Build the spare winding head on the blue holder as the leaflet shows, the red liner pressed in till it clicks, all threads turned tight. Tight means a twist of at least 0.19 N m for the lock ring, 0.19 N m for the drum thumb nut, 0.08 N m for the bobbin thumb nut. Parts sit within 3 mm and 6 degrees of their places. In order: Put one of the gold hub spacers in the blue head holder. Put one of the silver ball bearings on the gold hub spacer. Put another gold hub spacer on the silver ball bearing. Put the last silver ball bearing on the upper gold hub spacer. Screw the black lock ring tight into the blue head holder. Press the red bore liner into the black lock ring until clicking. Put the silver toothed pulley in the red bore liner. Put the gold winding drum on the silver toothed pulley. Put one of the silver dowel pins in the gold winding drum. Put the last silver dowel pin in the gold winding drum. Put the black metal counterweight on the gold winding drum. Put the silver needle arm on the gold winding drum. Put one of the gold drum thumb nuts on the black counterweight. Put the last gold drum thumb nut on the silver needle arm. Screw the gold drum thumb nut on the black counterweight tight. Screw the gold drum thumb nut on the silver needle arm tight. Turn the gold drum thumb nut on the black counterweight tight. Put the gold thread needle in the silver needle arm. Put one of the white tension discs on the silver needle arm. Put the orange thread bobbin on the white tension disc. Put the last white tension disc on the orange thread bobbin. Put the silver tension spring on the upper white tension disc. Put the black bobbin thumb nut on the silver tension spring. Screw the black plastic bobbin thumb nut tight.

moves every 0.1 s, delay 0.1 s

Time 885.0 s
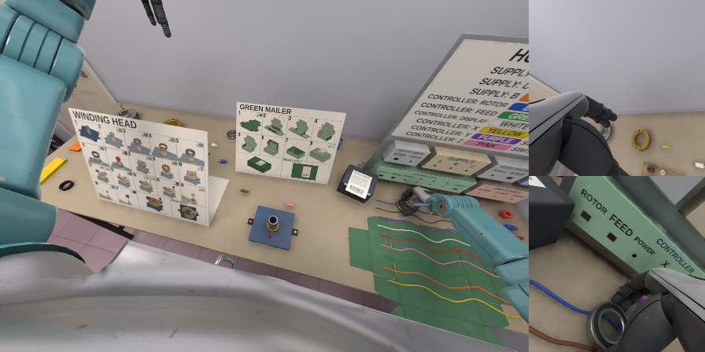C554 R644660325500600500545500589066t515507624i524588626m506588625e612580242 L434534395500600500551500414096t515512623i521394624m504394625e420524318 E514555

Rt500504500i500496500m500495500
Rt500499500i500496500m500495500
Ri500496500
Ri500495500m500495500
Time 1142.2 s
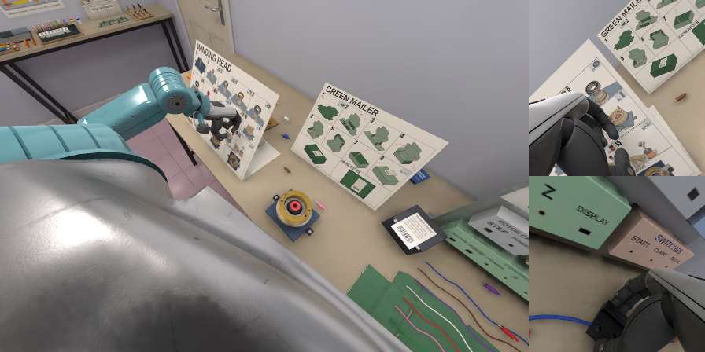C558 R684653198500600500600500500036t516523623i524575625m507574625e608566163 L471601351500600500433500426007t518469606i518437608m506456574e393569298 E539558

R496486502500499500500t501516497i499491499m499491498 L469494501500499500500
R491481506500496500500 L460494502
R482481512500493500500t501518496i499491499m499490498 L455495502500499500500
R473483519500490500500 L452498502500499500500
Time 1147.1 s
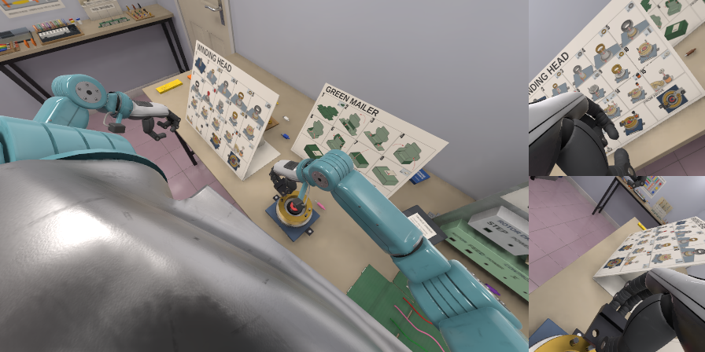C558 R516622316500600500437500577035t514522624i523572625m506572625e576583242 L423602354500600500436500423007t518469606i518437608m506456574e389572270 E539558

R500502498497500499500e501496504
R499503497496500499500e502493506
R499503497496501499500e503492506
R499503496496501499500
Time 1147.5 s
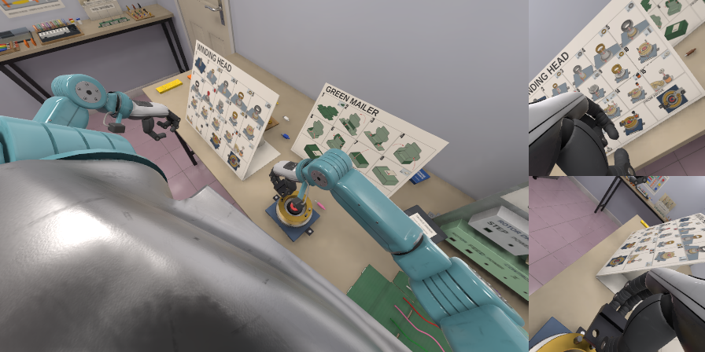C558 R515623315501600496437504577035t514522624i523572625m506572625e576581244 L423602353500600500436500423007t518469606i518437608m506456574e389572270 E539558

R500502497496500499500e502493505
R500502498e503492505
R500501500499500500500e503494503
Rt503520495
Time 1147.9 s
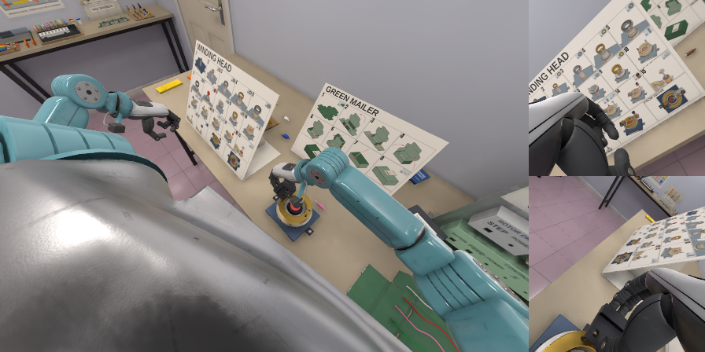C558 R515625314502600491437508577035t514522624i523572625m506573625e577578246 L423602353500600500436500423007t518469606i518437608m506456574e389572270 E539558

R500499500
hold
hold
R500500500500501500500
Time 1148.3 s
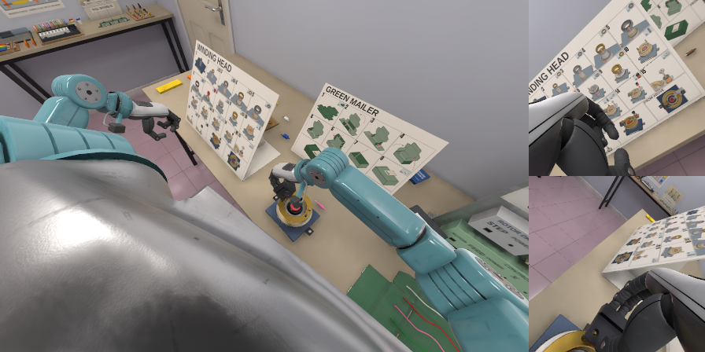C558 R515625314502600491437508577035t515522624i523572625m506572625e577578246 L423602354500600500436500423007t518469606i518437608m506456574e389572270 E539558

R500501499e503496502
R500503499e505494503
R500504500500501500500e504495502
R500504500
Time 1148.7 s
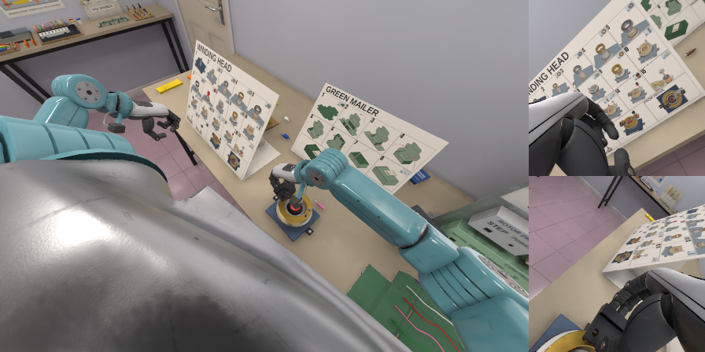C558 R515625314502600491438508578035t515522624i523572625m506572625e579576247 L423602353500600500436500423007t518469606i518437608m506456574e389572270 E539558

R500504500
R500504500
R500504500
R500503500
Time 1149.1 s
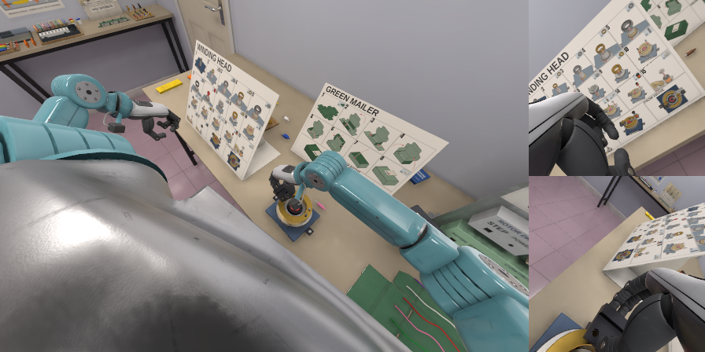C558 R515627314502600491439508579035t515522624i523572625m506572625e578577246 L423602353500600500436500423007t518469606i518437608m506456574e389572270 E539558

R500502500
hold
hold
hold
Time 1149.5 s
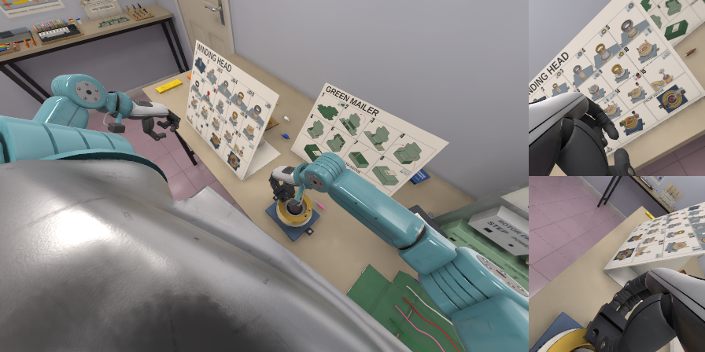C558 R515628314502600491439508579035t515522624i523572625m506572625e578577246 L423602353500600500436500423007t518469606i518437608m506456574e389572270 E539558

R500500500
R500501500
R500503500
R500504500
R500505500e501499501
R500505500e502496502
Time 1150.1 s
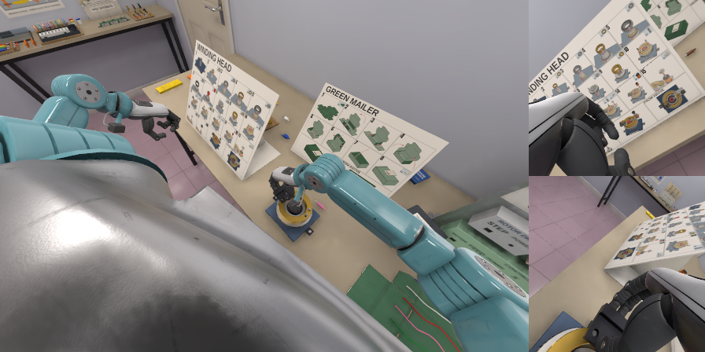C558 R515630314502600491439508579035t515522624i523572625m506572625e578577246 L423602353500600500436500423007t518469606i518437608m506456574e389572270 E539558

R500503500e502495503
R500502500e502495502
Re502496502
hold
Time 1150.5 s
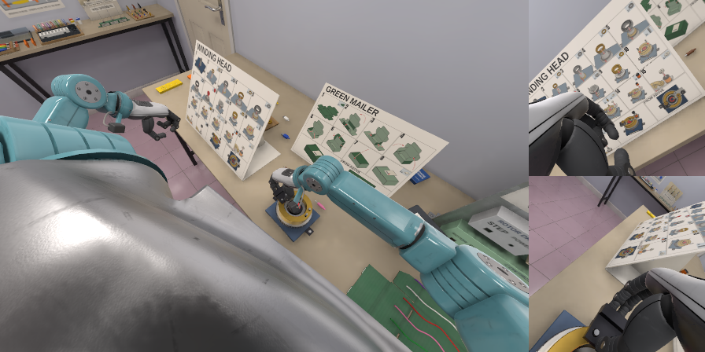C558 R515631314502600491439508579035t515522624i523572625m506572625e579575247 L423602353500600500436500423007t518469606i518437608m506456574e389572270 E539558

hold
hold
R500500500t502510498i500496499m500496499 L502496502500502500500
Rt499500500i500499500m500499500 L506491503500504500500
Rt500499500i500501500m500501500 L511484505501507500500
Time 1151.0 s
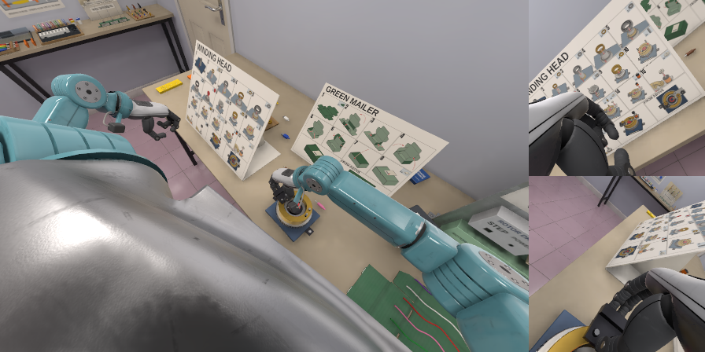C558 R515631314502600491439508579036t515522624i523573625m507573625e579575247 L424601354500600500435500424007t518469606i518437608m506456574e389571272 E539558

Rt500498500i500502500m500502500 L516478507501510500500
Rt500498500i500503500m500503500 L521473509500513500500
Rt500497500i500503500m500503500 L523472511499515500500
Rt500489500i500508500m500508500 L521475510500514500500
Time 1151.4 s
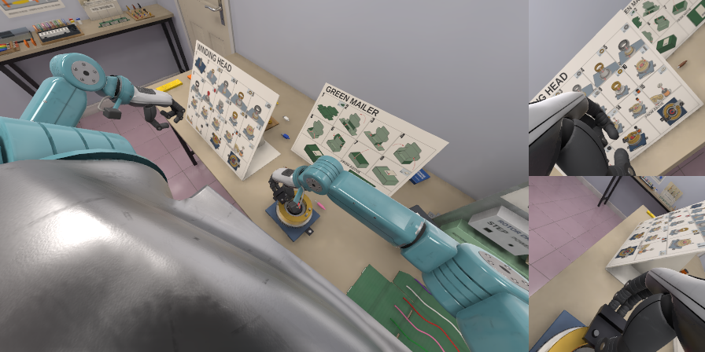C558 R515631314502600491439508579040t515520624i524575625m507575625e579575247 L431591357500600500424500436007t518469606i518437608m506456574e387566283 E539558

R500499500t500487500 L518480508500512500500
R500495499t501488500 L513486505500509500500
R501490499t501497500 L508492504500506500500
R505486498500501500500t500501500 L504496502
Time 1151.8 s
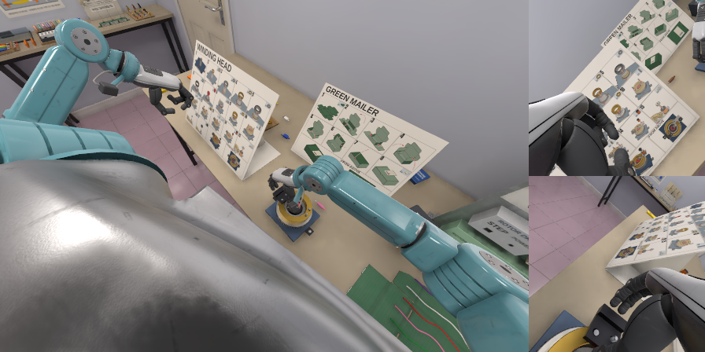C558 R515630314502600491439508579059t515508624i524582625m507582625e580575247 L438584360500600500414500448007t518469606i518437608m506456574e387562291 E539558

R511483497500503500500t500503500
R522482494500506500500
R532484489501509499500
R542487485501511499500
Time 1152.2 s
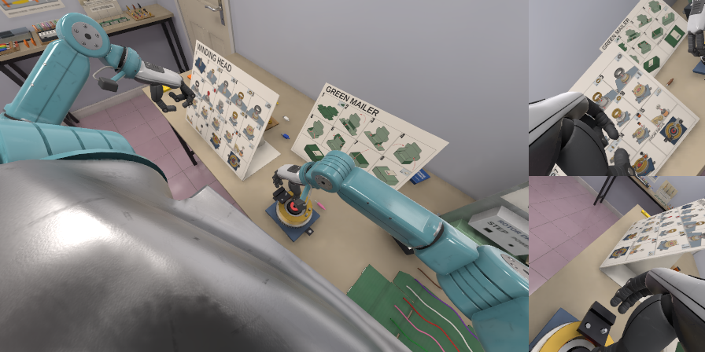C558 R522623311502600491444508582057t515510624i524582625m507583625e588573243 L439583360500600500414500450007t518469606i518437608m506456574e388562292 E539558

R549489483501513499500
R552490481501514499500
R551491479501515499500
R550492477501515499500e530492462
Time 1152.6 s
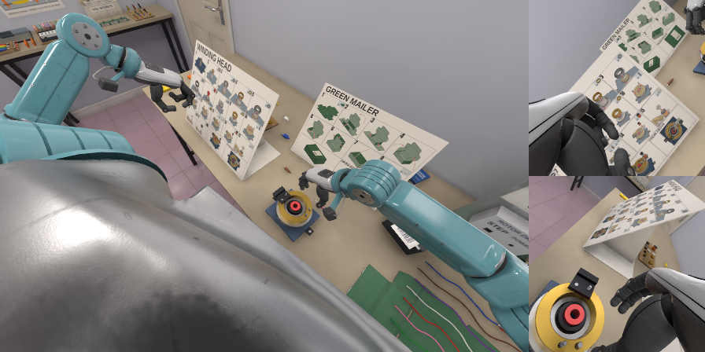C558 R542618304502600494461507592057t515510624i524582625m507583625e601572229 L438583360500600500414500450007t518469606i518437608m506456574e387562291 E539558

R549492476501515500500
R549493474501514499500
R547495471500515499500
R546496469500515499500
